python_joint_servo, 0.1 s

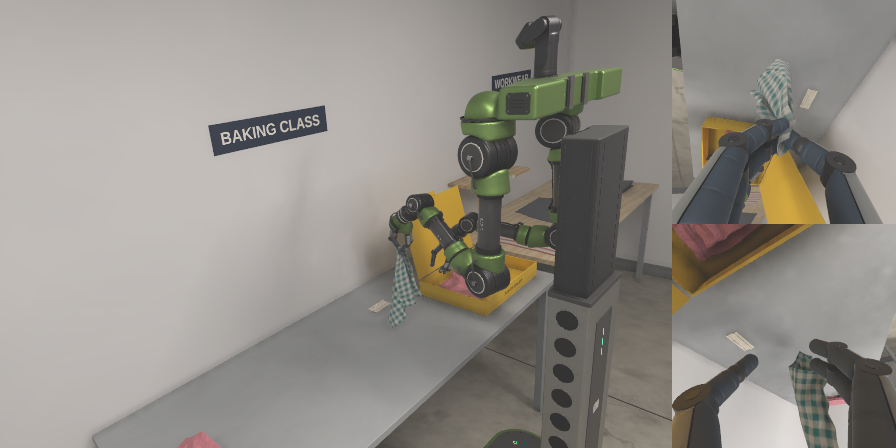R joints -10 -11 108 1 -47 -141, 491 -90 213, 18 45 -88, -95 32 -3, 56, tips 0 -37 145, 12 36 147, -12 35 147. L joints -12 -6 132 -12 -75 -150, 493 136 377, 24 -19 -95, 94 28 19, 0, tips 0 5 145, 12 -3 147, -12 -3 147. Torso joints 840. Base. Camera -569 1332 1040, 73 -61 -32, -66 -74 -10
right.servo_j([-0.173, -0.200, 1.882, 0.011, -0.819, -2.470])
right.gripper.move(0.056)
right.move_thumb(0.000, -0.037, 0.145)
right.move_index(0.012, 0.036, 0.147)
right.move_middle(-0.012, 0.035, 0.147)
left.servo_j([-0.210, -0.106, 2.309, -0.207, -1.307, -2.612])
left.gripper.move(0.000)
left.move_thumb(0.000, 0.005, 0.145)
left.move_index(0.012, -0.003, 0.147)
left.move_middle(-0.012, -0.003, 0.147)
torso.move(0.840)
base.move(0.000, 0.000, 0.000)

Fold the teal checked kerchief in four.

right.move_middle(-0.012, 0.036, 0.146)
left.gripper.move(0.001)
left.move_thumb(0.000, -0.018, 0.131)
left.move_index(0.012, 0.017, 0.136)
left.move_middle(-0.012, 0.017, 0.136)
